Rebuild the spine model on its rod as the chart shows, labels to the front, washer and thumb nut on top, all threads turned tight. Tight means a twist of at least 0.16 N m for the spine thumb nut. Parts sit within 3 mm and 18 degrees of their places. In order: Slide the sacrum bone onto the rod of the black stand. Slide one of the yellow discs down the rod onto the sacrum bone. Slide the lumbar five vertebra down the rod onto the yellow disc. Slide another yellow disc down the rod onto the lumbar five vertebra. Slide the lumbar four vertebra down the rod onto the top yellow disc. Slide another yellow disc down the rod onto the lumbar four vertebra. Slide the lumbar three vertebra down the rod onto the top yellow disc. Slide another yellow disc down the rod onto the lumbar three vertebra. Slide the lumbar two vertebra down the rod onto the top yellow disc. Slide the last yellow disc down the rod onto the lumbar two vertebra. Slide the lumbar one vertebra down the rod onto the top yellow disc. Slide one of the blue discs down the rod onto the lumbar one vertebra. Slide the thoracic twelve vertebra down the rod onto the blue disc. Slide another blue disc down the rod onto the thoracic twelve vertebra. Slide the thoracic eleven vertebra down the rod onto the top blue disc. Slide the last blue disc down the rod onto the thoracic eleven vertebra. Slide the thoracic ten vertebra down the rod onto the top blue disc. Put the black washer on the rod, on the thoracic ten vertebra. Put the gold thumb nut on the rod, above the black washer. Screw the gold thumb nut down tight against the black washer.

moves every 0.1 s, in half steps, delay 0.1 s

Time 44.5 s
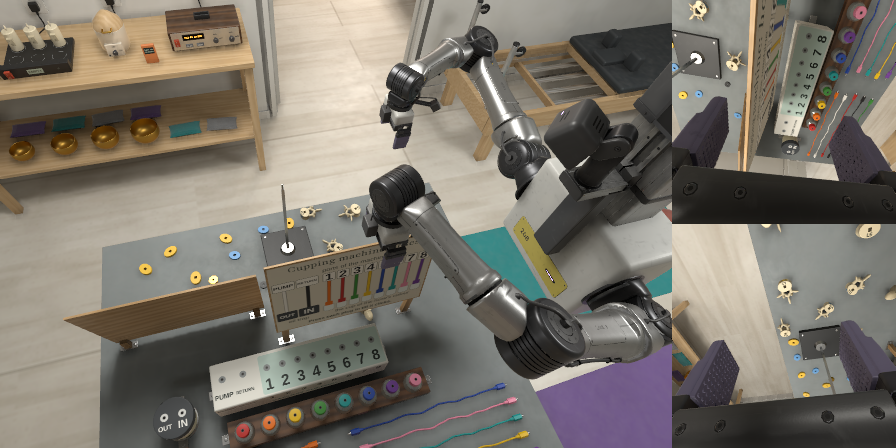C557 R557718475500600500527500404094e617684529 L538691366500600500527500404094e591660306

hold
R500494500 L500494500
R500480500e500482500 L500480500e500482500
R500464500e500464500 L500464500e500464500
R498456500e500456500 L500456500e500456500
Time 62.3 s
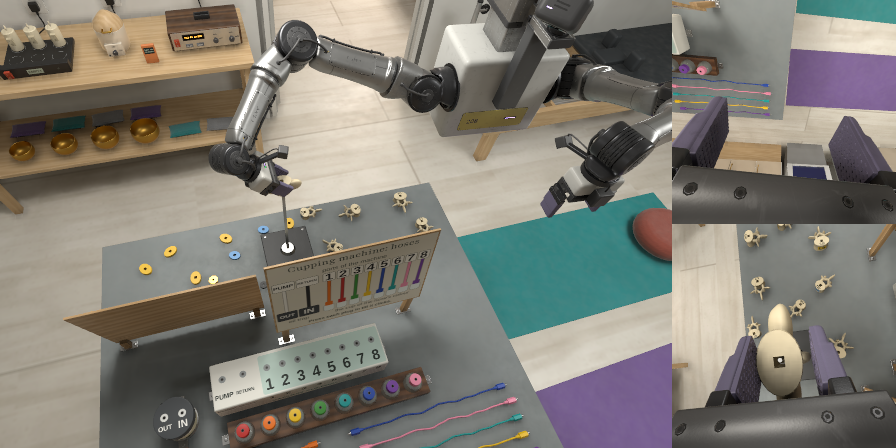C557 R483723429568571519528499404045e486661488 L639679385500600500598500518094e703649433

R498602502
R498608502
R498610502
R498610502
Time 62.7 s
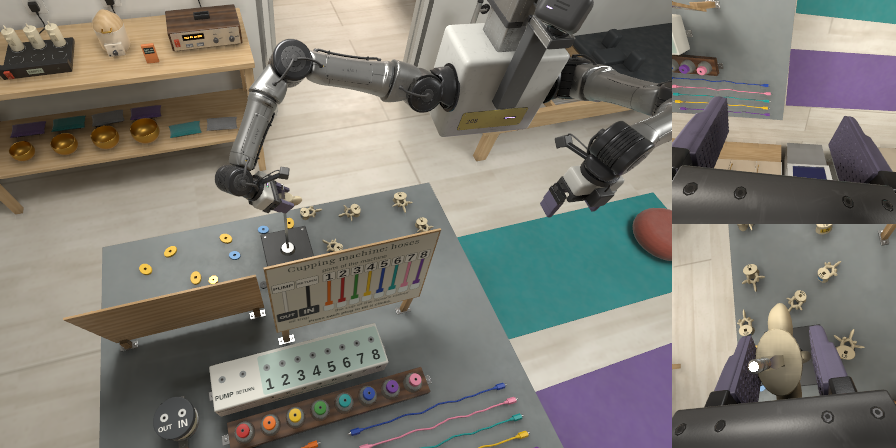C557 R483744429568571519528499404046e484671484 L639679385500600500598500518094e703649433

R500610502
R500608502
R500608502
R500608502
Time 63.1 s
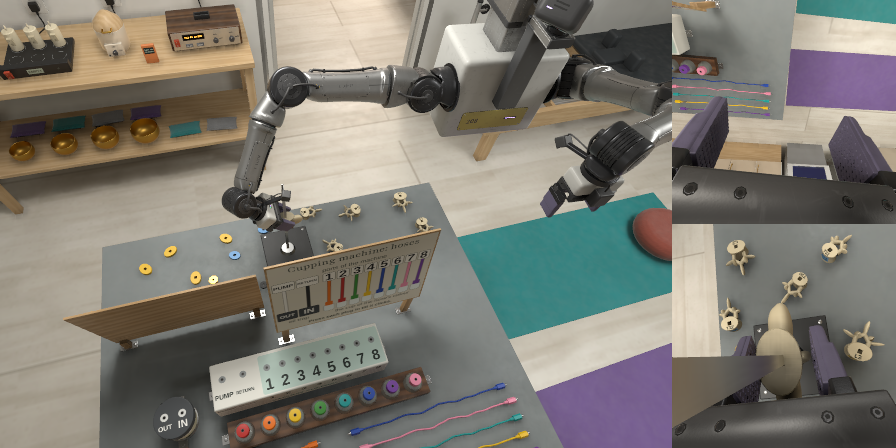C557 R483768429568571519528499404046e482686478 L639679385500600500598500518094e703649433

R500604502504500501500
R500594502
R500574502
R500554502
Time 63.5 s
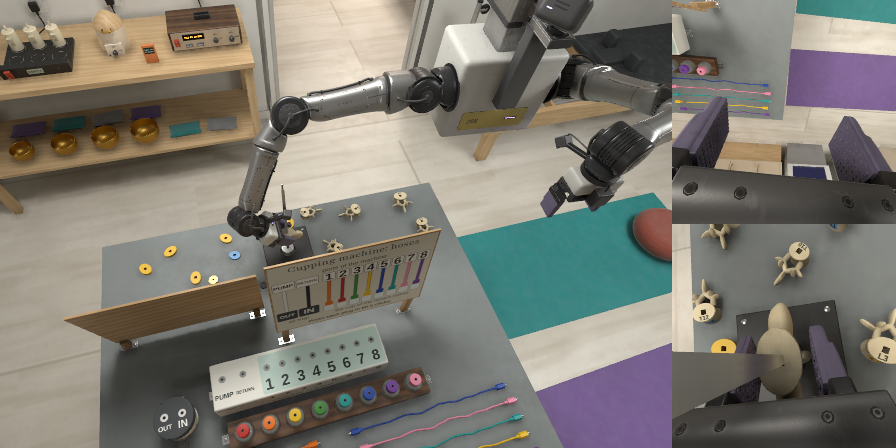C557 R483790429568570519528499404046e483703472 L639679385500600500598500518094e703649433

R500536502
R501522504
R500510502
R500504502
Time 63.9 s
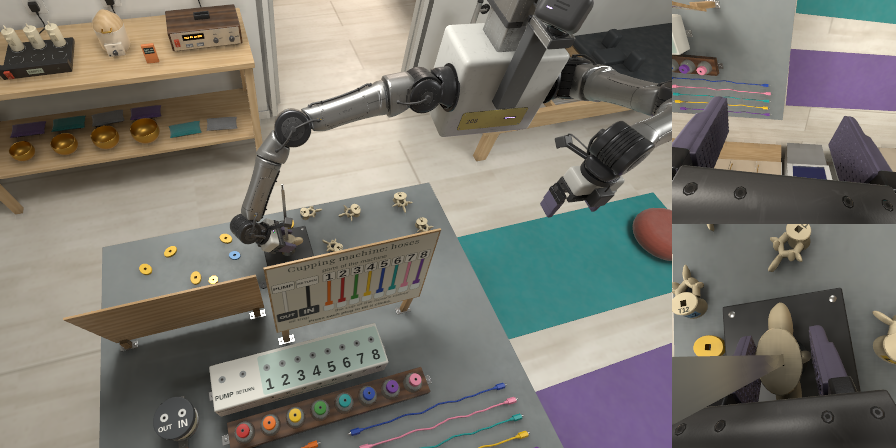C557 R483798429568571519528499404046e485710470 L639679385500600500598500518094e703649433

hold
hold
R500500500500500500500
hold
hold
hold
R500498500502500500517
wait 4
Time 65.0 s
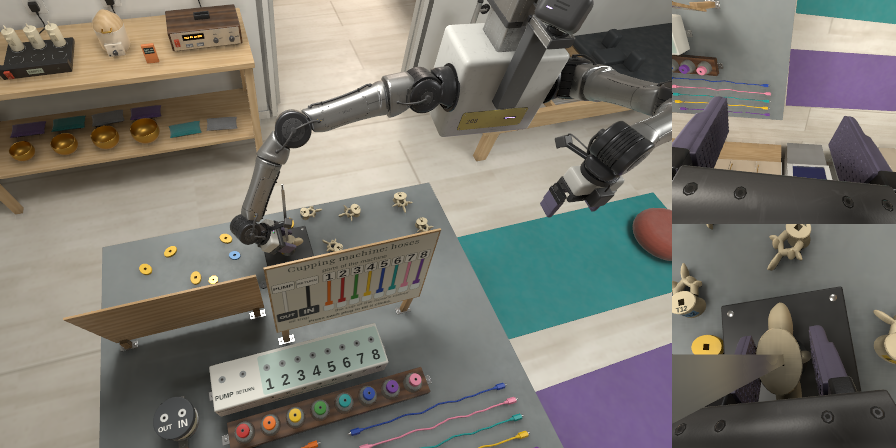C557 R483799429568571519528499404046e485711470 L639679385500600500598500518094e703649433

hold
R500500500
R500502502500500500500
hold
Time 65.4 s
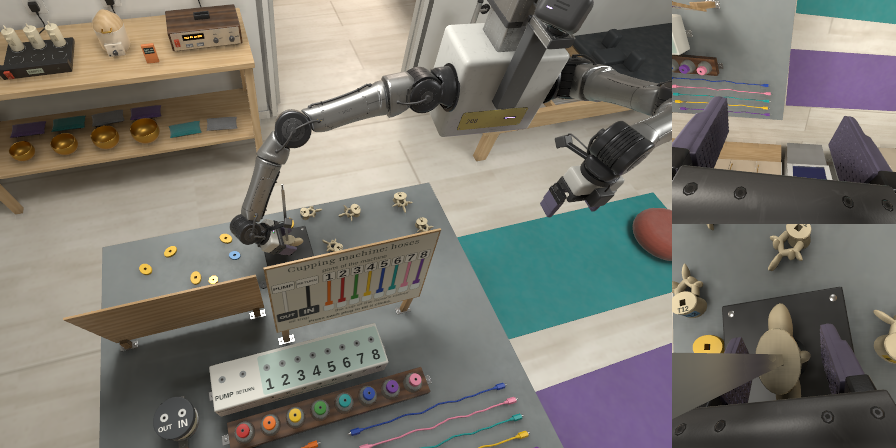C557 R482799429568570520528499404063e485711469 L639679385500600500598500518094e703649433

R500500500
R496496499
R485492496502500502500
R475486491
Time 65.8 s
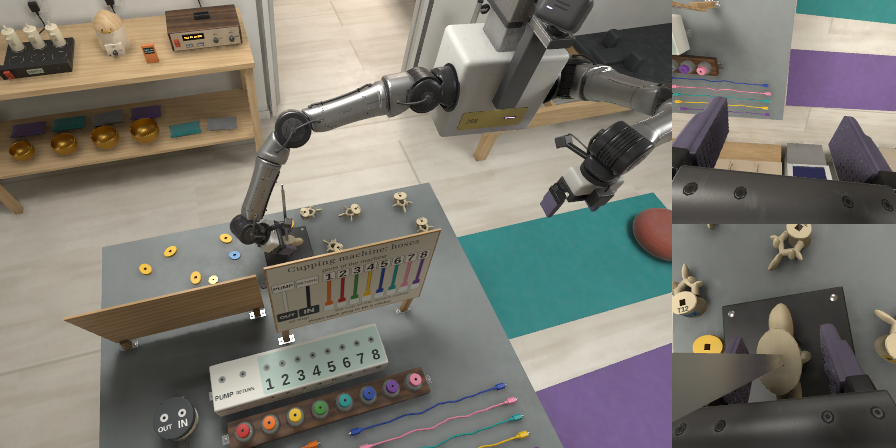C557 R482799429568570520528499404063e485710470 L639679385500600500598500518094e703649433

R470480488
R472478488500506500500
R476482487500520498500
R480484487500532498500
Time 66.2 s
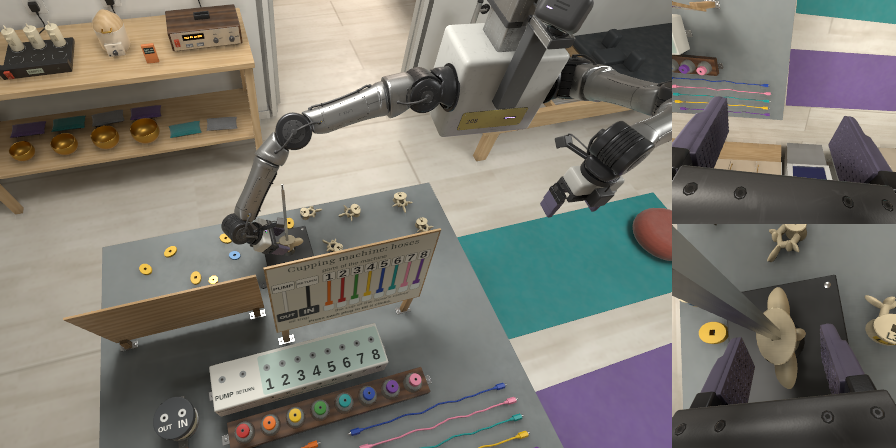C557 R476795427568571519526500404063e486712468 L639679385500600500598500518094e703649433

R482484484501542496500
R481482482499548494500
R481482480499552494500
R481482480499554496500
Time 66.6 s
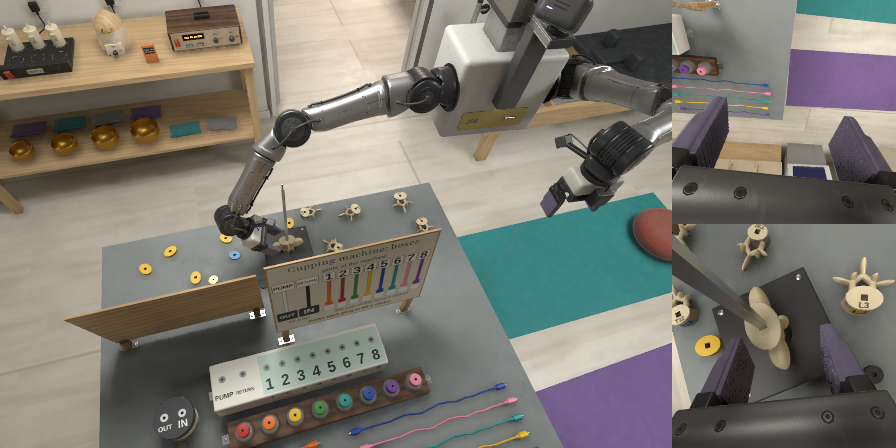C557 R472791424573568498497500400063e485710470 L639679385500600500598500518094e703649433

R481480480497554496500
R481480480497554494500
R483480480497554494500
R485480480495552495500
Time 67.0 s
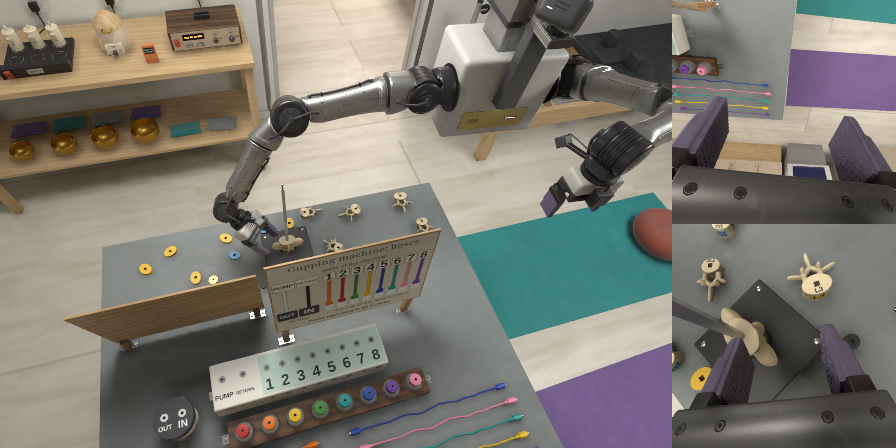C557 R468787419568565468457500410063e483702474 L639679385500600500598500518094e703649433

R487482482495546497500
R490484483498538498500
R492486487498526498500
R495490491498514498500
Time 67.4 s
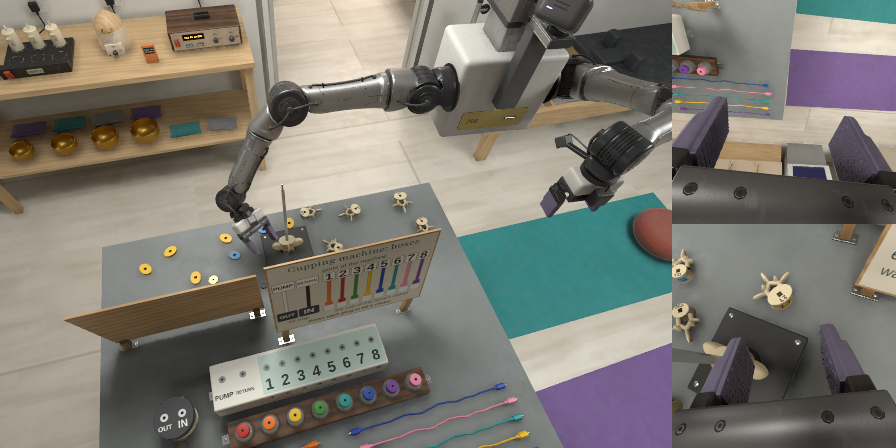C557 R465783415555563444429500430063e482693475 L639679385500600500598500518094e703649433

R497496494
R500498498500502500500
hold
R500500500
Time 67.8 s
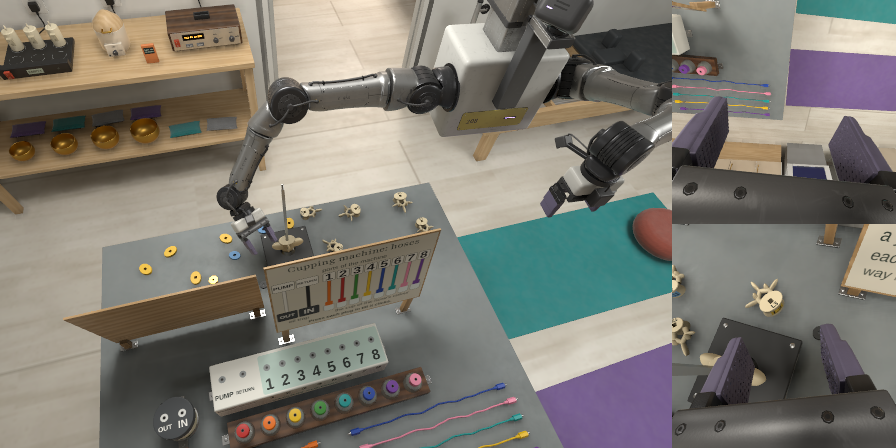C557 R465781414551562440424500435063e482691476 L639679385500600500598500518094e703649433

B498500499
B490499494
B478498487
B464496479
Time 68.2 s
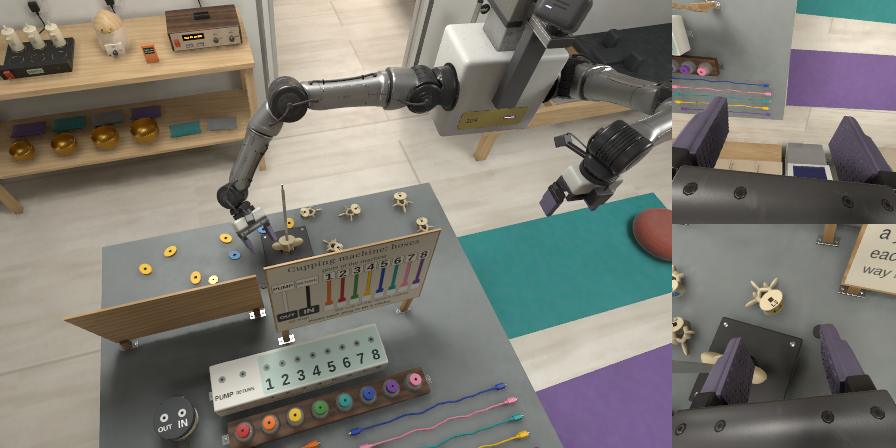C557 R464781416551562440424500436063e481691478 L638679386500600500599500517094e702649434

B453494473
B446493468
B441491465
B440489464
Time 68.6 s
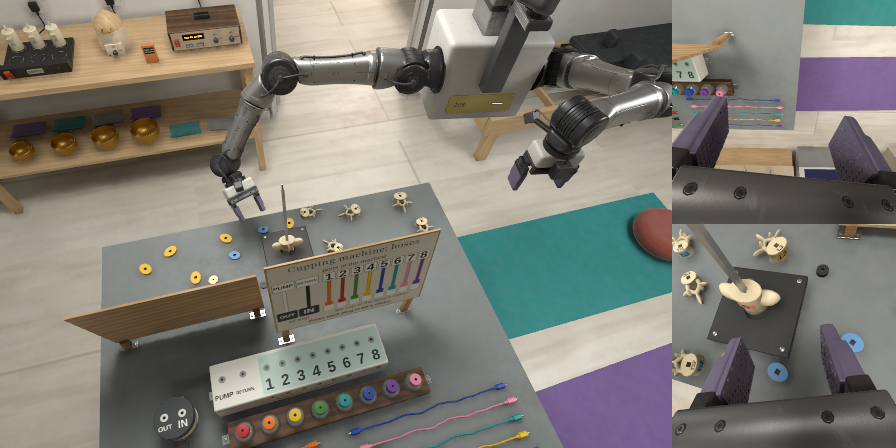C557 R451781448546562436419500442063e474691508 L622679404500600500600500509094e690649447

B441488465
B446487468
B453487472
B463489477
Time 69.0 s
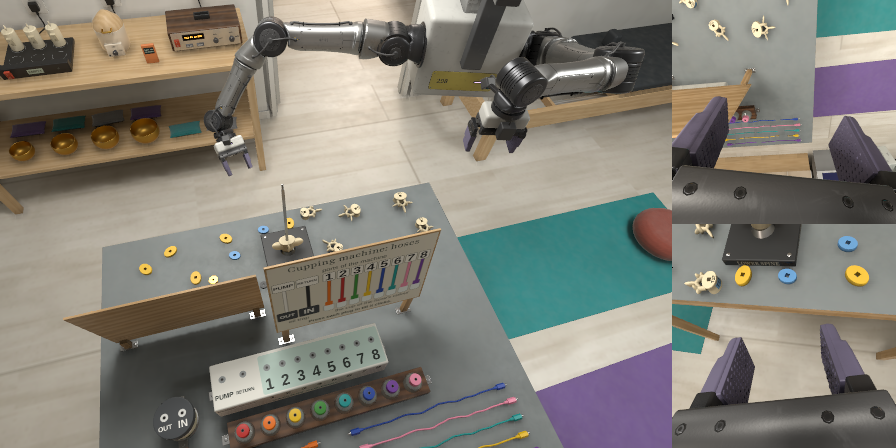C557 R436782493539562432413500451063e465691550 L602679431500600500600500499094e674649466

B475492484
B488496492
hold
hold
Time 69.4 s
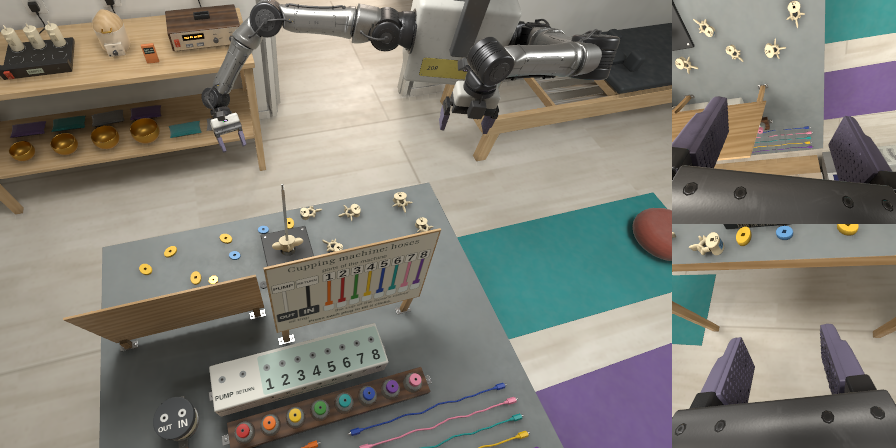C557 R429781515535562430411500455063e461691570 L591680444500600500600500493094e665649475

hold
hold
hold
hold
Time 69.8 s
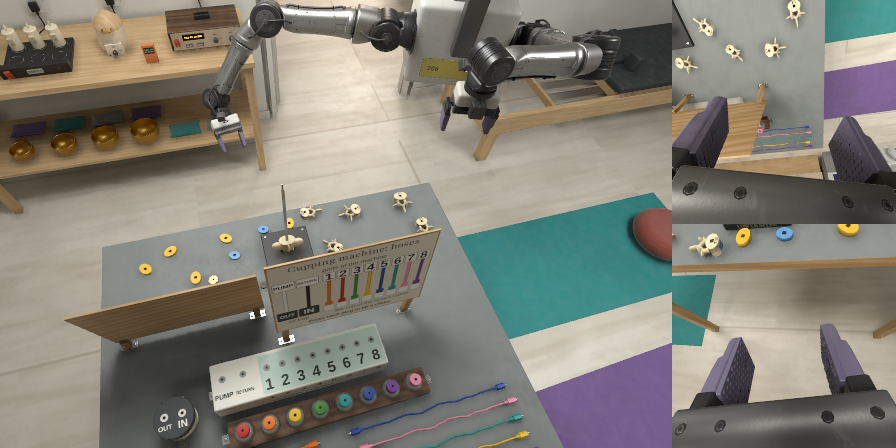C557 R430781513535562430411500455063e461691569 L592679444500600500600500494094e666649475

R500502486
R500504472500502500500
R499506452498508500500
R499510436498516498500
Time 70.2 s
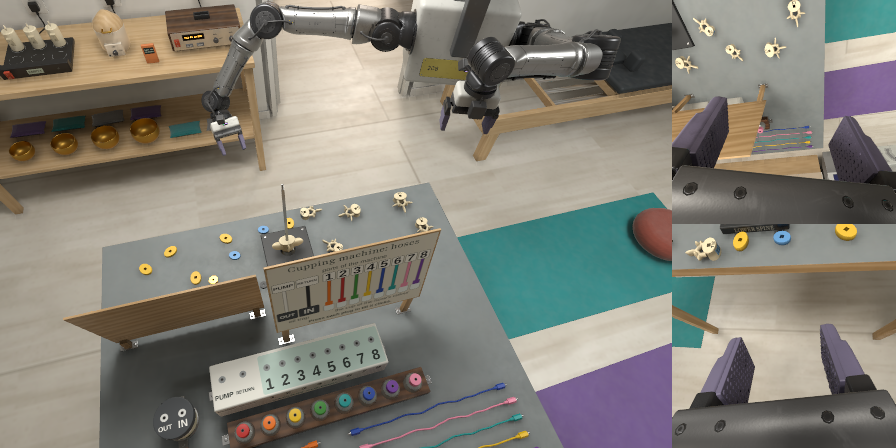C557 R429782509534562429410500456063e461692569 L592679444500600500600500494094e666649475

R499512419498526498500
R500512409496534499500
R499512401494538499500
R498514397494540499500
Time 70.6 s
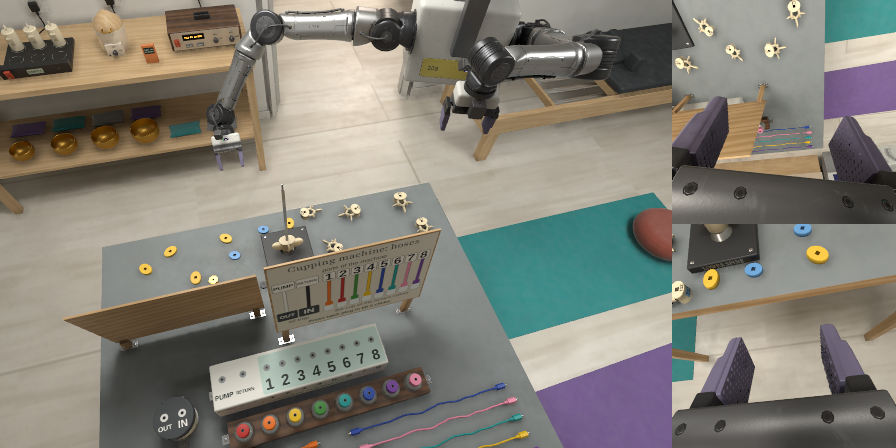C557 R429785491520559422403500476063e461698567 L592679444500600500600500494094e666649475

R498514397494540501500
R498516397494540501500
R498520399494540501500
R496524400494540501500
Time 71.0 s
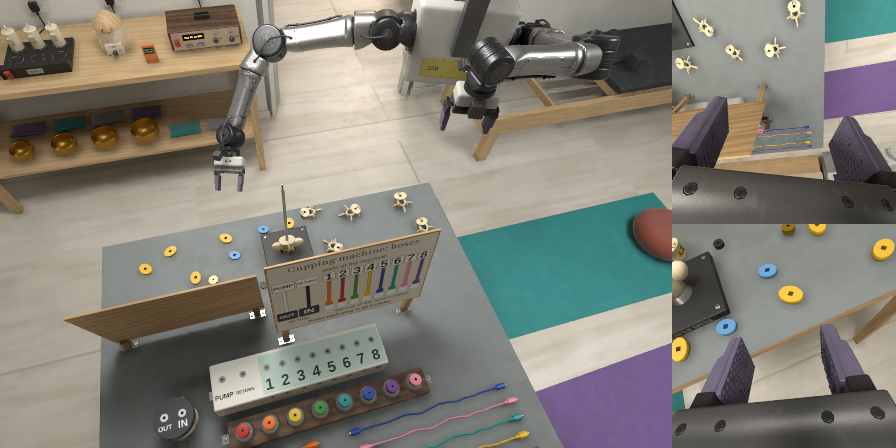C557 R429788469496556417400500505063e463709563 L592679444500600500600500494094e666649475

R495530406496540501500
R494538414496538503500
R493542432496530503500
R492546453496522503500
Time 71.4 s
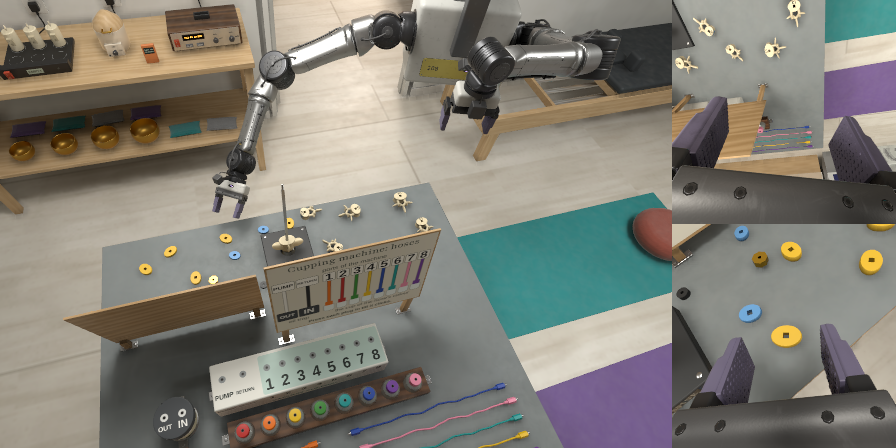C557 R428795449472553420405500533063e468725551 L592679444500600500600500494094e666649475

R492538471498516502500
R496530484
R495514493500504500500
R498504498
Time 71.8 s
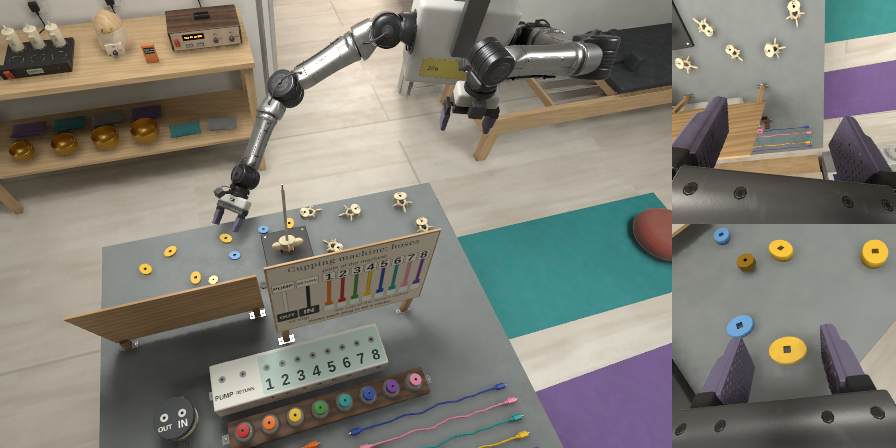C557 R426802443465552422409500541063e475737542 L592679444500600500600500494094e666649475

hold
hold
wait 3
R500500498
hold
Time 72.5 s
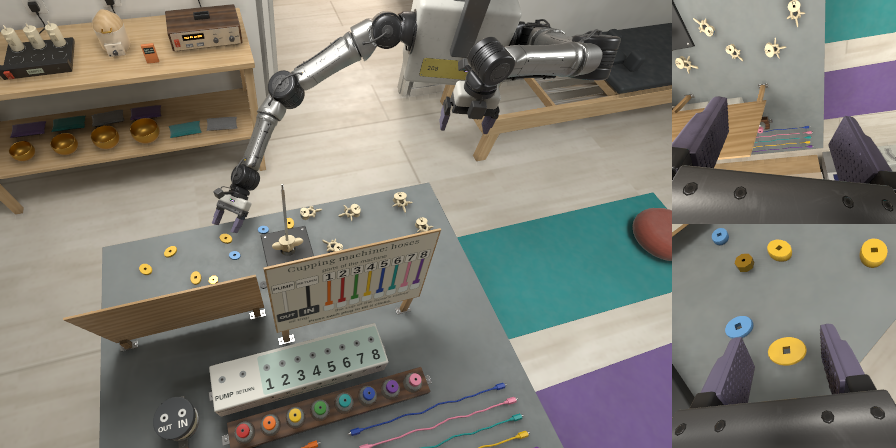C557 R426802443464552422409500542063e475737542 L592679444500600500600500494094e666649475

hold
hold
R499510494
R496522486
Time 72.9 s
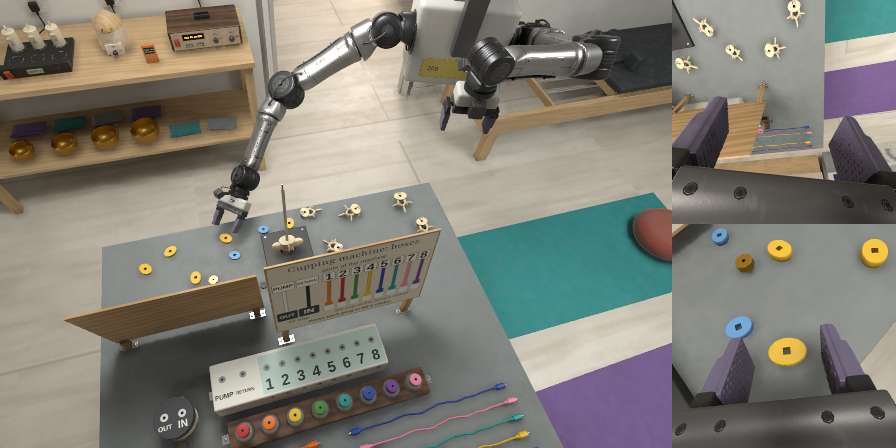C557 R426803443464552422409500542063e476737541 L592679444500600500600500494094e666649475

R497532480
R493534479
R494532485
R496520488
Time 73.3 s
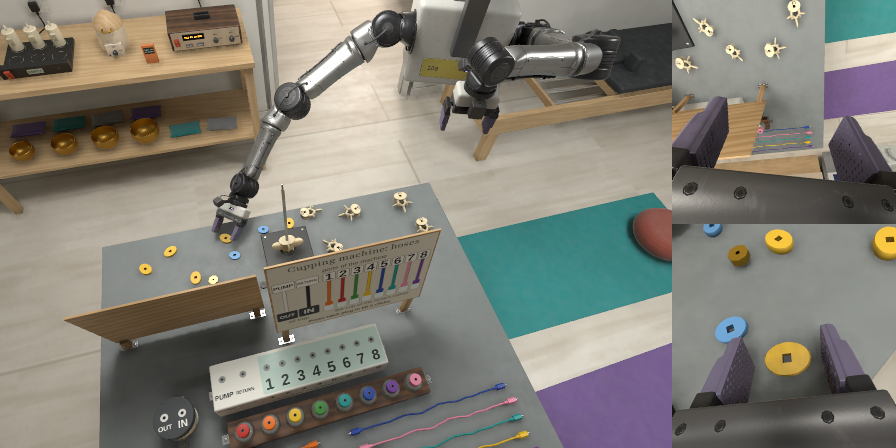C557 R425810439464552422409500542063e481740531 L592679444500600500600500494094e666649475

R497510496
hold
R500502500
hold
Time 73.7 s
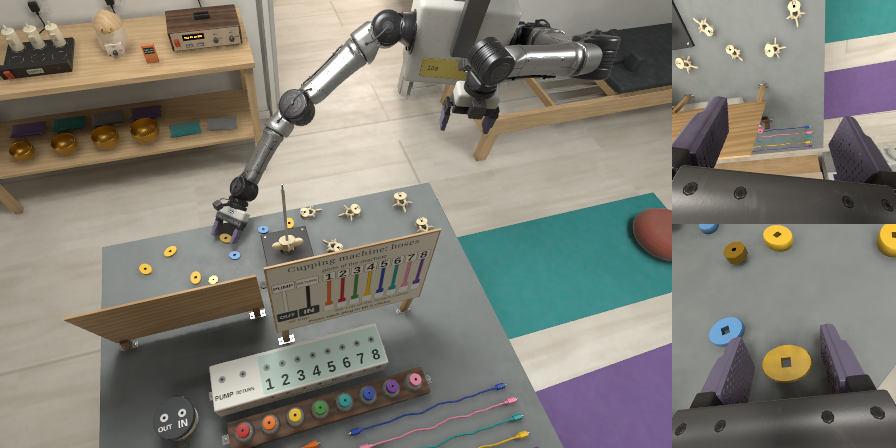C557 R424812438464552422409500542063e485742525 L592679444500600500600500494094e666649475

hold
R498498500500500500471
hold
hold
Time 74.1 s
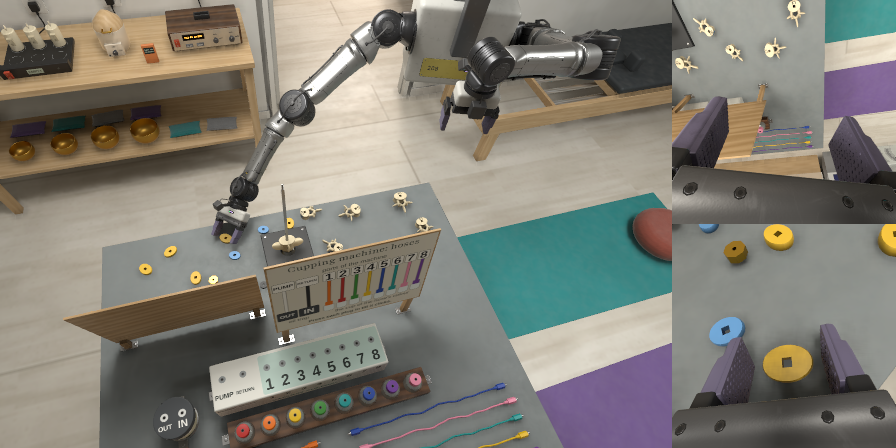C557 R425812438464552422409500542063e485742525 L592679444500600500600500494094e666649475

hold
hold
hold
hold
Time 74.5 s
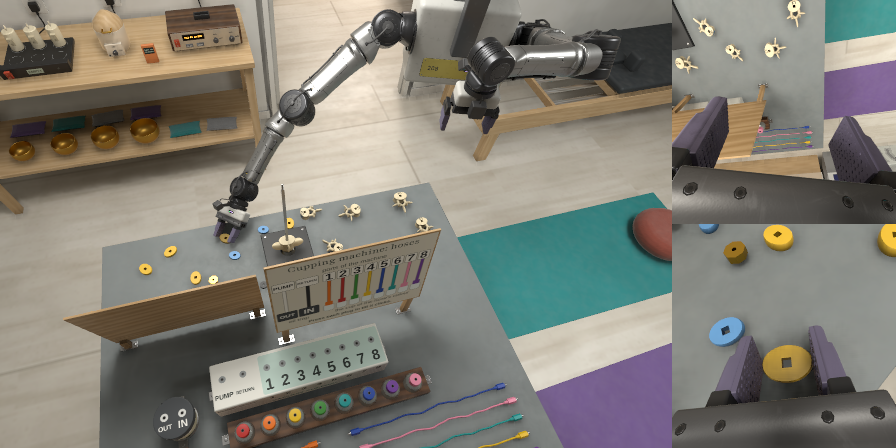C557 R425812438464552422409500542044e485742525 L592679444500600500600500494094e666649475

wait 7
R500486500
R502468502
R506444503
R514424502498498500500
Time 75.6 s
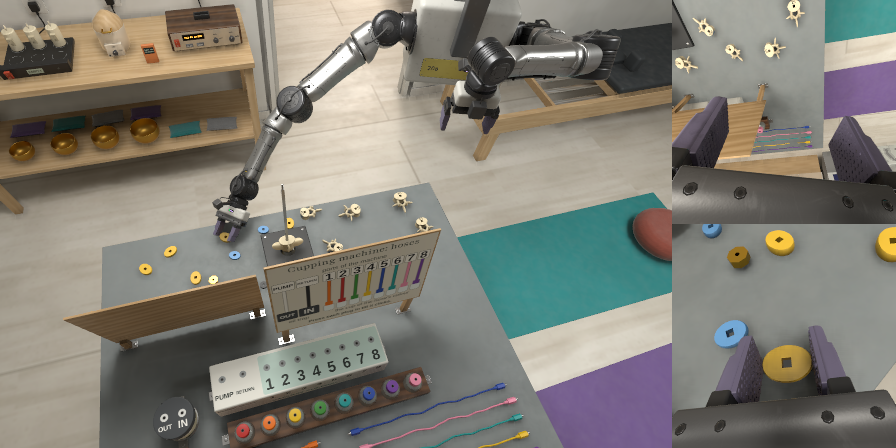C557 R425808438464552422409500542044e482740529 L592679444500600500600500494094e666649475

R523410503494488497500
R531406504487478492500
R533410506480468487500
R537414507480460485500e468422529
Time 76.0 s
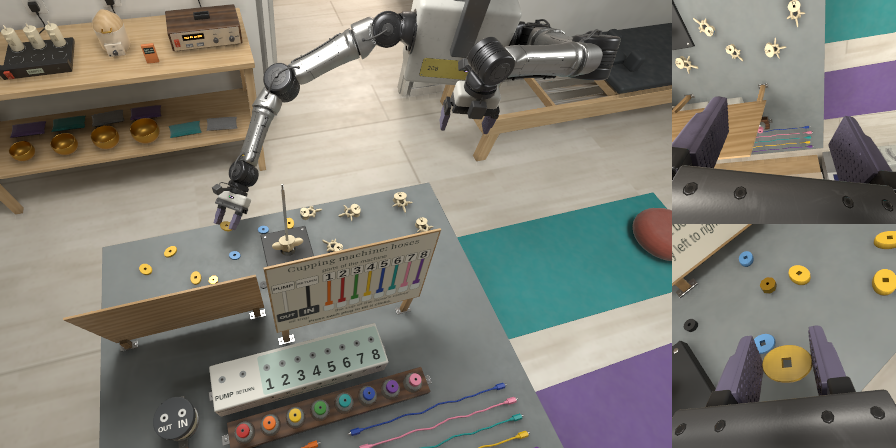C557 R429790439471548417406504535044e471728543 L592679444500600500600500494094e666649475

R542410508484462488500e471418524
R544404508491470491500
R548406510497474494500
R547406508499476496500
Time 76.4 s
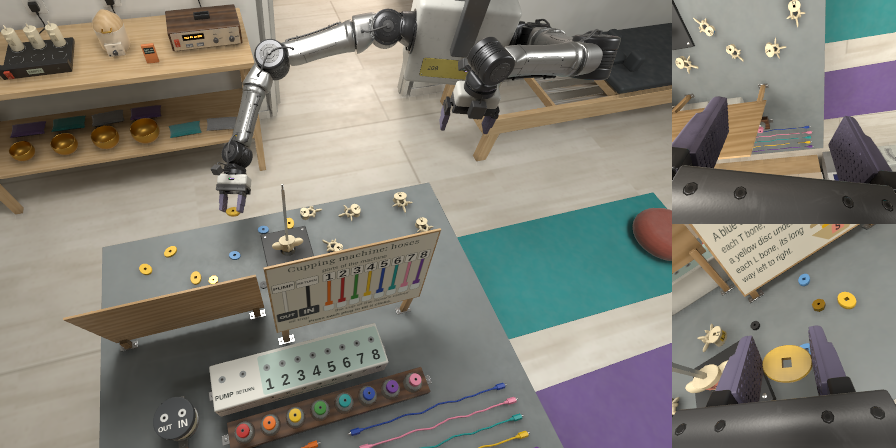C557 R438770440498540408401515509044e464712550 L592679444500600500600500494094e666649475

R543414506502480500500
R539422507504484501500
R537426505504486501500
R535430505503486504500
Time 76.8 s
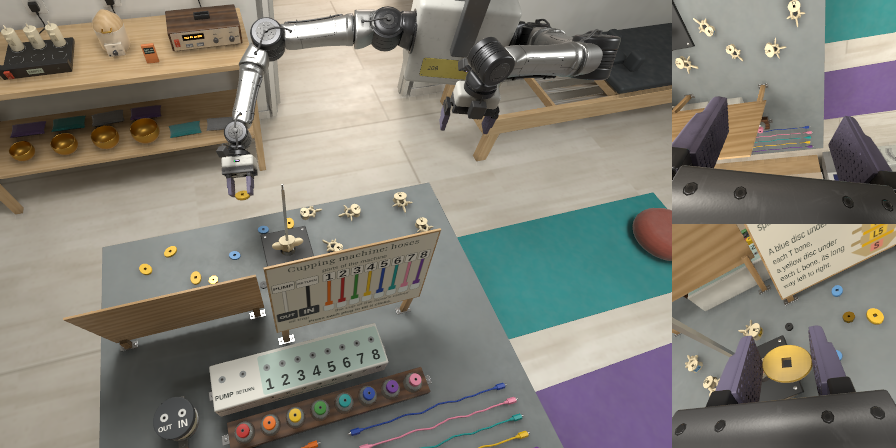C557 R448751442511541409401515495044e462700557 L592679444500600500600500494094e666649475

R533434506503488506500
R535434503505490507500
R540428501505490509500
R548422497503490510500
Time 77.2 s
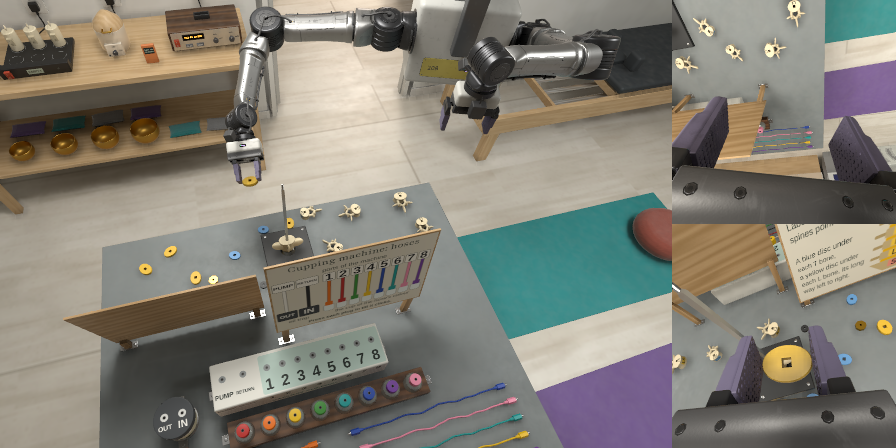C557 R456736443517544412402511486044e461695562 L592679444500600500600500494094e666649475

R559422492504490512500
R568428483506490513500
R571448472506490511500
R566470465503490508500
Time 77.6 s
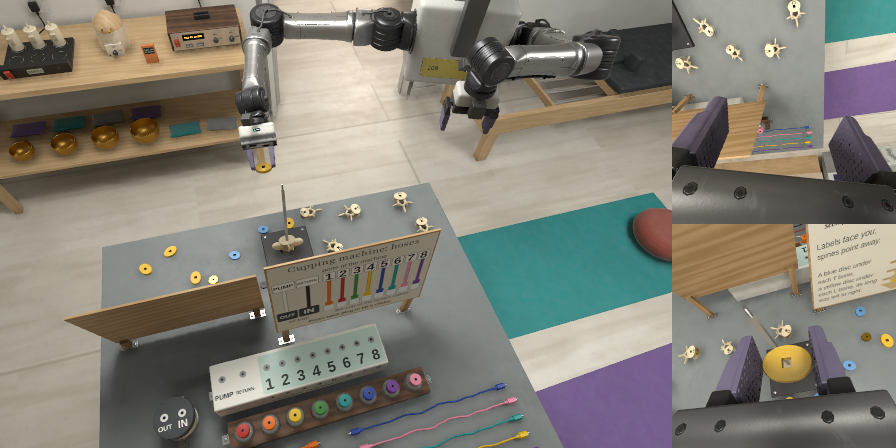C557 R468719442520549415402503479044e461694562 L592679444500600500600500494094e666649475

R550490469503492504500
R531500478502494500500
R515502490
hold
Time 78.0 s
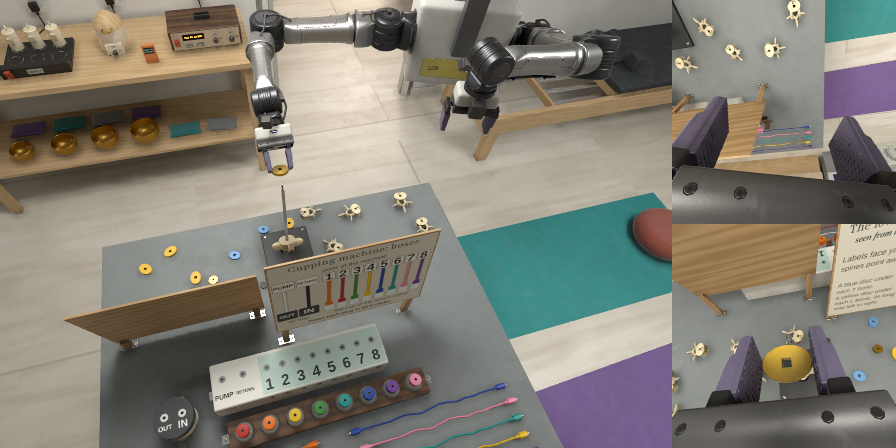C557 R479716435523552418404500473044e462694555 L592679444500600500600500494094e666649475

R500500500
hold
hold
R502500486
R502502471498498500500
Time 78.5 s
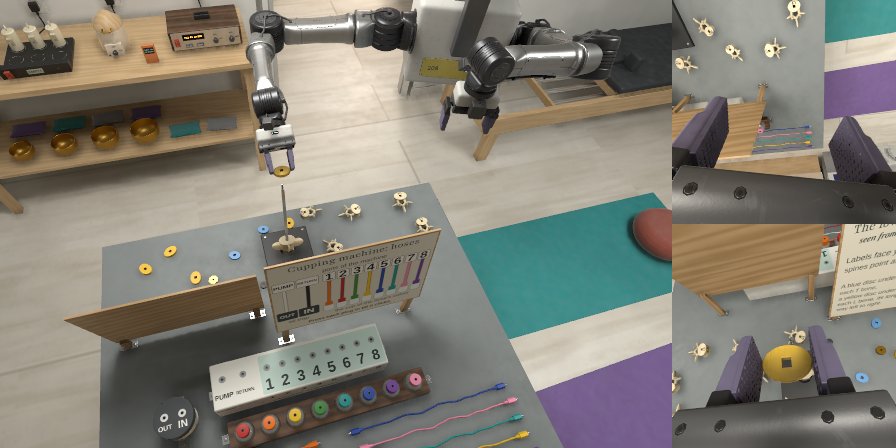C557 R480716435523552418404500473044e462694554 L592679444500600500600500494094e666649475

R503506463
R502512467500498500500
R502516482
R499516494
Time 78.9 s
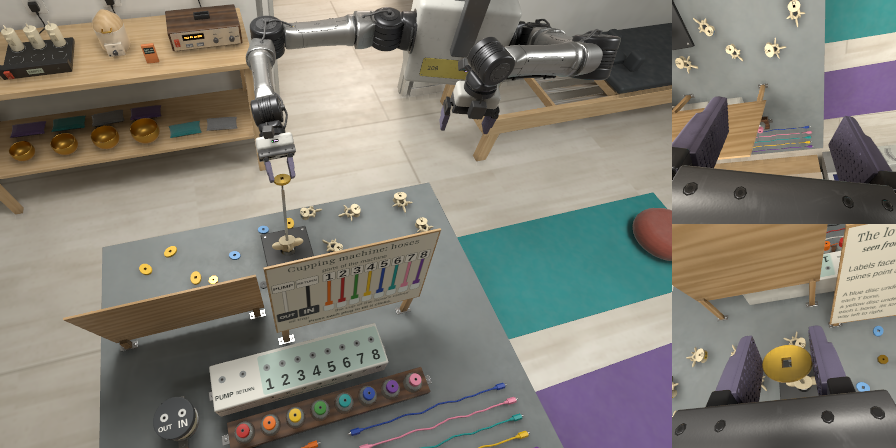C557 R481717428525551418404500471044e463695547 L592679444500600500600500494094e666649475

R500516500
R500512500
R500508500
hold
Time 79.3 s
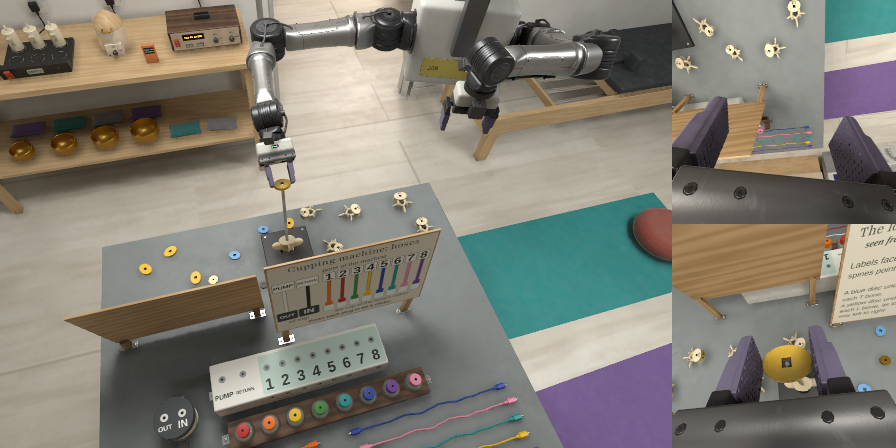C557 R481720427525551418404500471044e463695547 L592679444500600500600500494094e666649475

hold
hold
R500512500
R500526500
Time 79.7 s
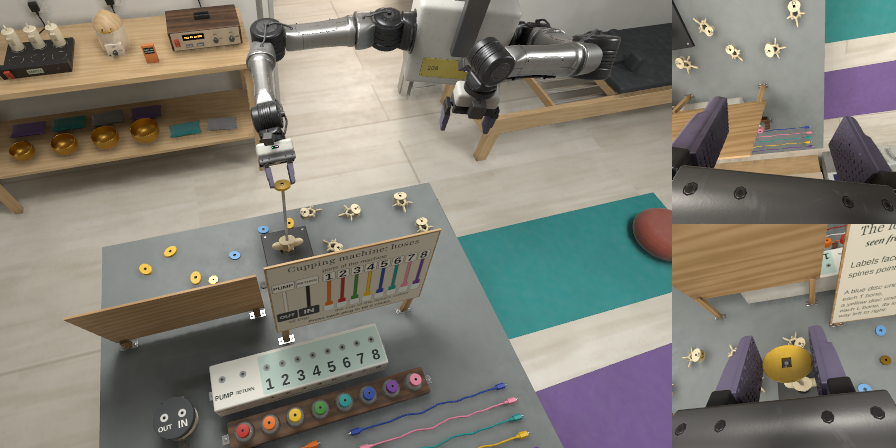C557 R481721427525551418404500471044e463695547 L592679444500600500600500494094e666649475

R500538500
R500548500e499504496
R500568500e501506494
R500584500
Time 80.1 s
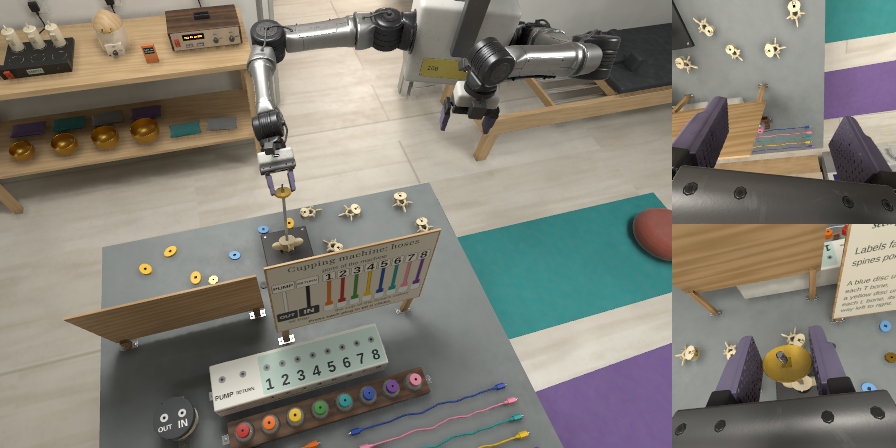C557 R481731427525551418404500471044e463697546 L592679444500600500600500494094e666649475

R500600500
R500606502
R500606502500500502500
R498606500
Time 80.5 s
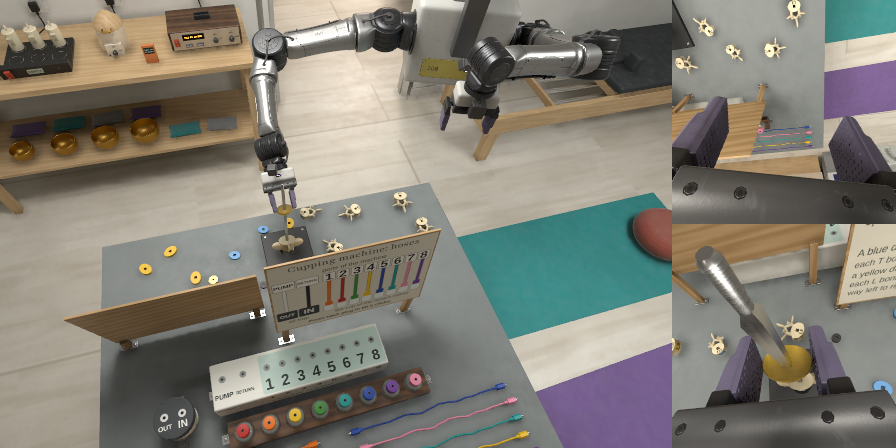C557 R481753427525551418404500471044e464702543 L592679444500600500600500494094e666649475

R500606500
R500606500500500500500
R498602500
R500592502
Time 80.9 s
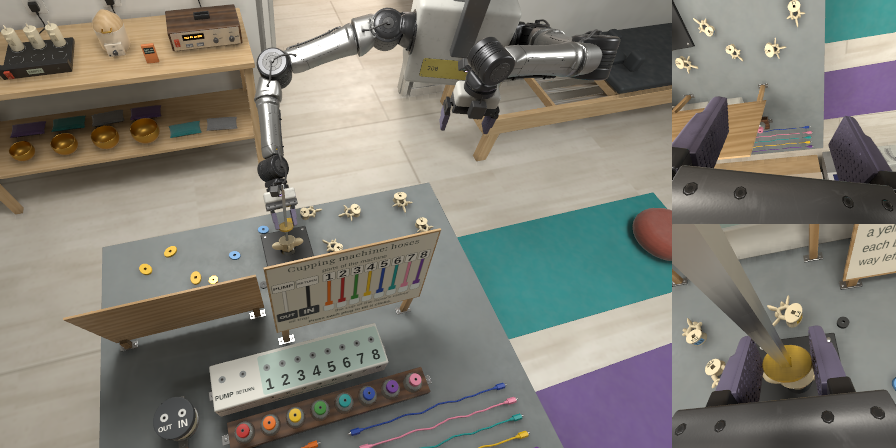C557 R481776427525551418404500471044e467715539 L592679444500600500600500494094e666649475

R500572502
R498550500
R498532500
R498520500
